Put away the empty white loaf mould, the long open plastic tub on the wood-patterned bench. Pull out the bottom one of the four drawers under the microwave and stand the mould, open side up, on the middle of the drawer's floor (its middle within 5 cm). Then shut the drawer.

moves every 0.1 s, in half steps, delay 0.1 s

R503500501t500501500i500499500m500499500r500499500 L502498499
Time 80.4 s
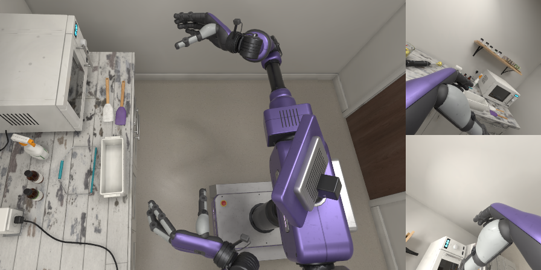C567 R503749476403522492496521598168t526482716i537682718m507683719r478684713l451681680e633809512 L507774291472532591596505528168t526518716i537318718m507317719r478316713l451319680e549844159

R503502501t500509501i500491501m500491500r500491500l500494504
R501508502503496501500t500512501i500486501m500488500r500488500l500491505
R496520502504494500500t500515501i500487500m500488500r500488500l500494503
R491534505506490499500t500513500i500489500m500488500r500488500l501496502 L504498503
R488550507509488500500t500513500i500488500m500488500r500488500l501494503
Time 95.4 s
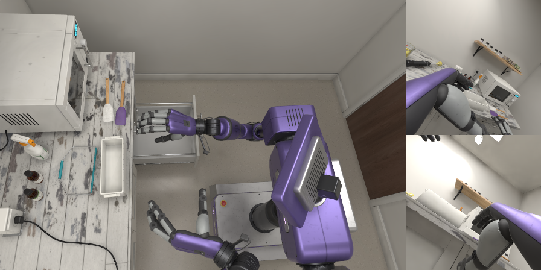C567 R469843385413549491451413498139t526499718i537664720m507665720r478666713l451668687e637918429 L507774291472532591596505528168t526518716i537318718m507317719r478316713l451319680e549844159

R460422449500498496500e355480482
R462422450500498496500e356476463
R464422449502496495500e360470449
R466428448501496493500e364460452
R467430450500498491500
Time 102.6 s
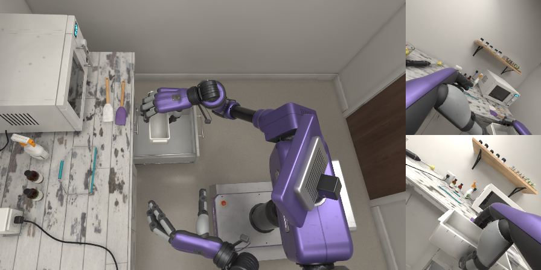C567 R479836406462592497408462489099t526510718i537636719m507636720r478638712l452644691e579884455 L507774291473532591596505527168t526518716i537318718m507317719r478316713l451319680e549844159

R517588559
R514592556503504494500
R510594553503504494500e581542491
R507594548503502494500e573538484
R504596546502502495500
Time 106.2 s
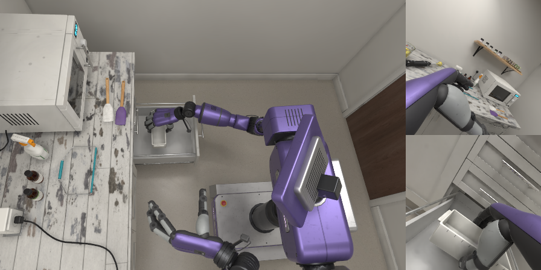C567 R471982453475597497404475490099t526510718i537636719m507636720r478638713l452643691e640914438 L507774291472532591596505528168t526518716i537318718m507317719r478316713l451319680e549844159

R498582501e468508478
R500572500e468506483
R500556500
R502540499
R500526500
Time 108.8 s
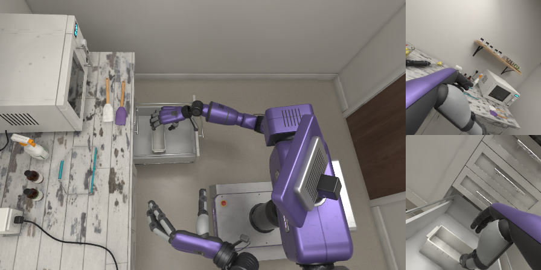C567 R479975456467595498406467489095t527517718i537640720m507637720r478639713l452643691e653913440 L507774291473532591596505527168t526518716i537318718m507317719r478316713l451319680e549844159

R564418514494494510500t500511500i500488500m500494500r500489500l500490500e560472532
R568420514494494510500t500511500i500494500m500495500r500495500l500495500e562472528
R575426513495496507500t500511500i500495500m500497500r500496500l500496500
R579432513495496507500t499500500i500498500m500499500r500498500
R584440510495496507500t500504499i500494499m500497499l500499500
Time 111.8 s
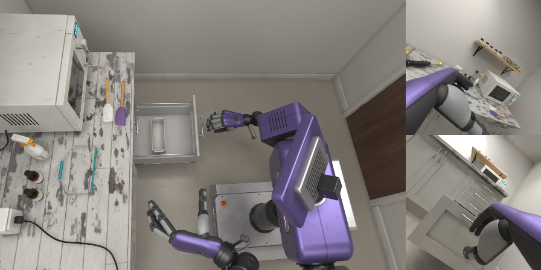C567 R574978457434575496425434495055t526541717i536623719m507623719r478623713l452627691e724894395 L507774291473532591596505527168t526518716i537318718m507317719r478316713l451319680e549844159

R500502500
R500504500
hold
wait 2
R496498500
R491498500
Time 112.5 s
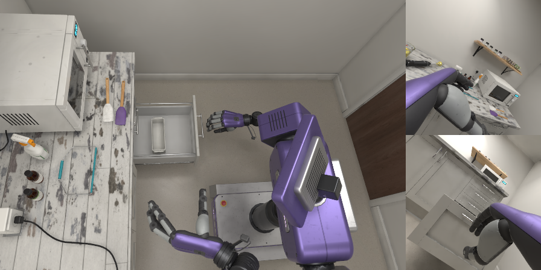C567 R574979457434575496425434495055t526541717i536623719m507623719r478623713l452627691e724895395 L507774291473532591596505527168t526518716i537318718m507317719r478316713l451319680e549844159

R479498500
R468500499
R452498498
R438498499e470522529
R421500496500500500500e461526538
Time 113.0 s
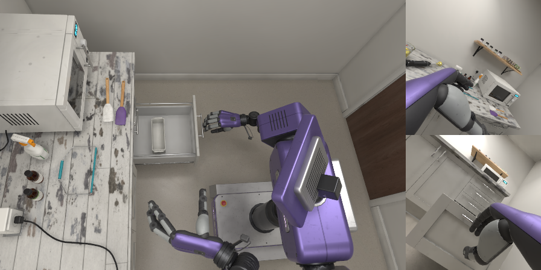C567 R567979457433574495426433495053t526541717i536623719m507619718r478623713l452627691e721897397 L507774291473532591596505527168t526518716i537318718m507317719r478316713l451319680e549844159

R402502495m499506502e453530548
R393500495m499508503e447530553
R392500496m499508503e442528558
R392498496e440528557
R393498495m499507502e434528555
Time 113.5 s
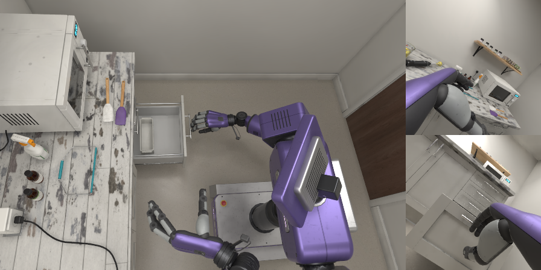C567 R545979455433574495426433495053t526541717i536623719m507619718r478623713l452627691e708905405 L507774291472532591596505528168t526518716i537318718m507317719r478316713l451319680e549844159

R393498495e430526553
R393498495e425524551
R394498492e422524550
R394498492m500506501e420522549
R395498494e414518548
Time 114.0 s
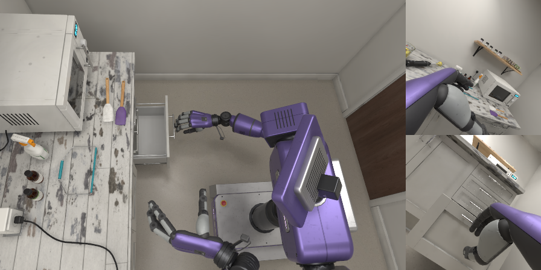C567 R516979453433574495426433495055t526541717i536623719m507622720r478623713l452627691e690912417 L507774291472532591596505528168t526518716i537318718m507317719r478316713l451319680e549844159

R395498494e409516546
R395496494e406514545
R394498492e405510543
R395498494m500504501e401508539
R400498494e401506532
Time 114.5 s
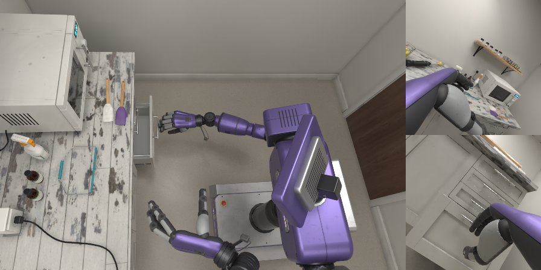C567 R487979451433574495426433495055t526541717i536623719m507623719r478623713l452627691e668917425 L507774291472532591596505528168t526518716i537318718m507317719r478316713l451319680e549844159

R413498494e410502527
R427498495m500503501e420500520
R444498496e434500512
R458498497e446500508
R469500496m500502500e455500505
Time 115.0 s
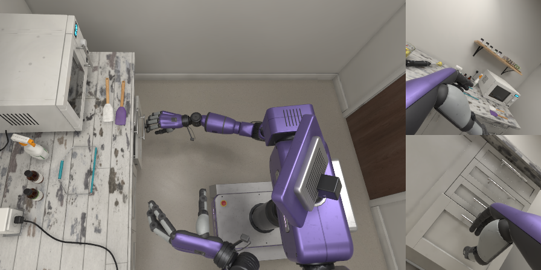C567 R463979450433574495426433495056t526542717i536623719m507624720r478623713l452627691e648918430 L507774291472532591596505528168t526518716i537318718m507317719r478316713l451319680e549844159

R474498498e459498504
R477500499m500502500e462498504
R481498499m500500501e466498504
R488498499m500498500e474498502
R496498500m500498499e479498500
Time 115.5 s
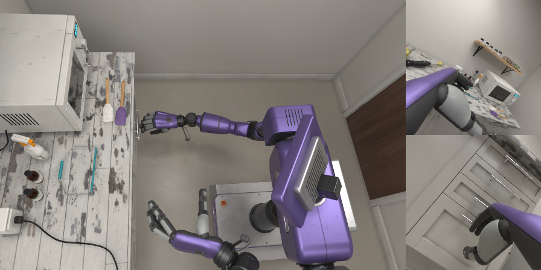C567 R454979449433574495426433495056t526542717i536623719m507625720r478623713l452627691e640918430 L507774291472532591596505528168t526518716i537318718m507317719r478316713l451319680e549844159

Re479500500
hold
Rm500501501
hold
hold
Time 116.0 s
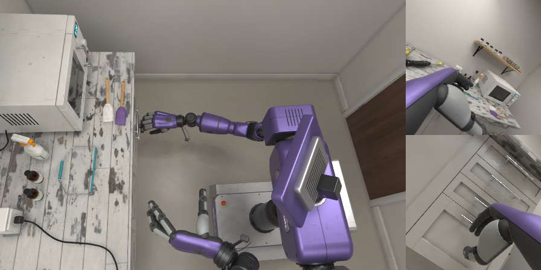C567 R453978449433574496426433495054t526542717i536623719m507622719r478623713l452627691e640918429 L507774291473532591596505527168t526518716i537318718m507317719r478316713l451319680e549844159

R507500501m500502501
R518498500
R532492501e520494517
R547484503m500500499e536492517
R561476504e551490520
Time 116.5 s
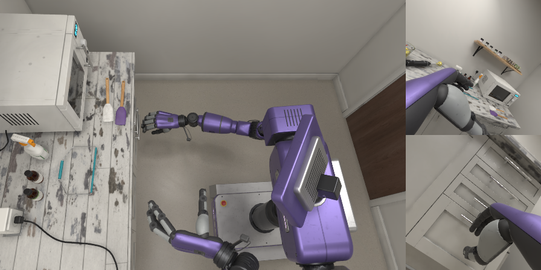C567 R457978449434575496426433495055t526542717i536623719m507623720r478623713l452627691e644917432 L507774291473532591596505527168t526518716i537318718m507317719r478316713l451319680e549844159

R570468504t500495500i500504500m500504500r500505500l500505500e562484524
R575460505t500487500i500513500m500513500r500513500l500513500e567478533
R575452505t500479500i500520500m500520500r500518500l501515500e568470539
R577450505498498501500t500475500i500524500m500521500r500524500l500523500e570462547
R577448505t500474500i500525500m500524500r500523500l500520499e568458548
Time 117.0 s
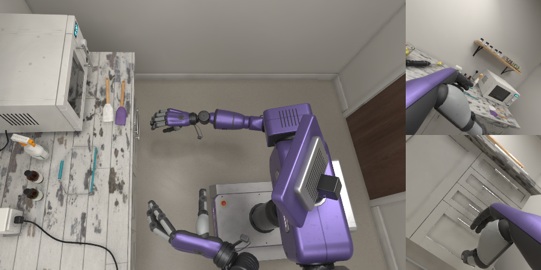C567 R477967451433575497426433495090t526524718i537640719m507640719r478640713l453643691e665911440 L507774291473532591596505527168t526518716i537318718m507317719r478316713l451319680e549844159

R577448505t500475500i500525500m500526500r500525499l500519495
R573448505t501480501i500524500m500527500r500525500l499521491
R564454505t501480499i500516500m500522500r500523500l499517493
R552464504t500486498r500514500l499511495
R537476501i500505499l499507496
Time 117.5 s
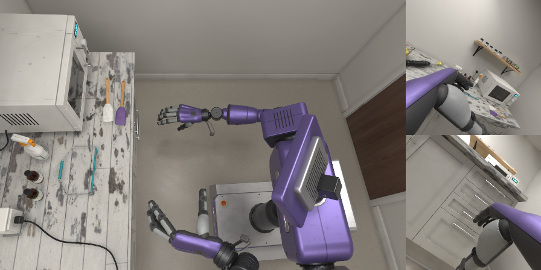C567 R495955452433574497426433495162t527489718i537677719m507678720r478678713l452674684e687899449 L507774291473532591596505527168t526518716i537318718m507317719r478316713l451319680e549844159

R523484501
R512492501i500503499
hold
hold
hold
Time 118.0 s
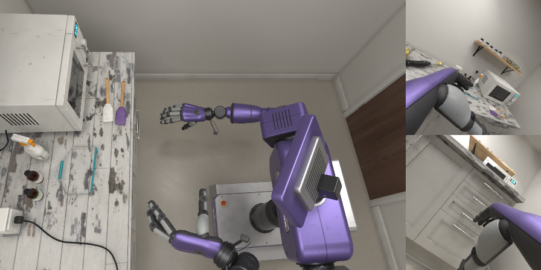C567 R501951452433574496426433495168t526481716i537680719m507683719r478684713l451677682e692896450 L507774291473532591596505527168t526518716i537318718m507317719r478316713l451319680e549844159

R503498501
hold
hold
hold
hold
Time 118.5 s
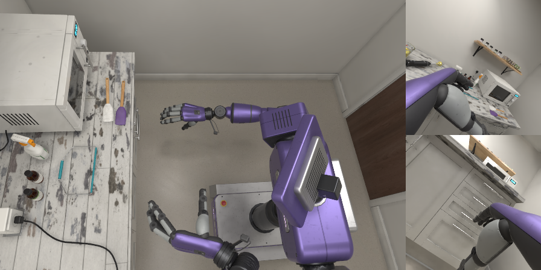C567 R501951452433574496426433495168t526481716i537680719m507683719r478684713l451677682e692896450 L507774291473532591596505527168t526518716i537318718m507317719r478316713l451319680e549844159

hold
hold
hold
hold
hold
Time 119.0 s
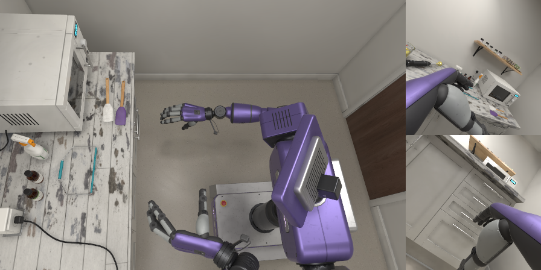C567 R501951452433574496426433495168t526481716i537680719m507683719r478684713l451677682e692896450 L507774291473532591596505527168t526518716i537318718m507317719r478316713l451319680e549844159

done
